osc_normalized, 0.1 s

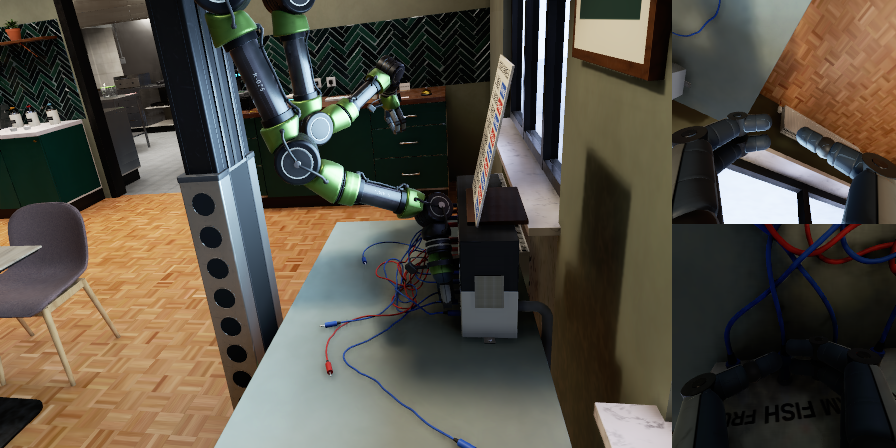R 487 -149 32, 10 11 -99, -8 99 10, 4, tips 0 -10 126, 12 10 129, -12 11 130. L 316 540 320, 15 5 -99, -46 89 -2, 24, tips 0 21 130, 12 -20 130, -12 -20 130. Base. Camera 510 -1214 679, -24 90 -36, 97 21 -11

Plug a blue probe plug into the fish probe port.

[0.028, 0.006, 0.007, 0.000, 0.000, 0.000, 1.00, 0.000, 0.000, 0.000, 0.000, 0.000, 0.000, 0.000, 0.000, 0.000, 0.000, 0.000, 0.000, 0.000, 0.000, 0.000, 0.62, 0.000, 0.000, 0.000, 0.000, 0.000, 0.000, 0.000, 0.000, 0.000, 0.000, 0.000, 0.000]
